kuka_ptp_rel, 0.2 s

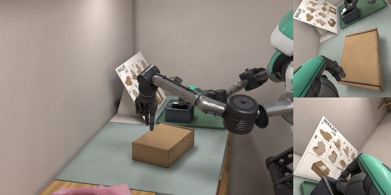R joints 57 57 -68 128 -20 -105 91, 537 -279 115, 55 -44 -71, 56 -45 70, 0, tips 15 42 124, 16 54 125, 6 44 67, -10 41 59, -22 40 54. L joints 97 32 -68 64 100 -84 -46, 627 139 170, -3 9 -100, -22 97 10, 49, tips 13 -8 126, 21 -72 125, 4 -71 125, -10 -40 63, -21 -39 57. Torso joints 178. Base. Camera 455 1573 736, 12 -94 -31, -99 -13 -1

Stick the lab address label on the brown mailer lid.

R: PTP_REL {A1 2.60, A2 3.01, A3 1.18, A4 2.47, A5 3.64, A6 0.12, A7 -1.30}
L: PTP_REL {A1 -0.10, A2 -0.04, A3 -0.03, A4 -0.08, A5 -0.01, A6 0.06, A7 -0.07}
L: GRIP(48.2)
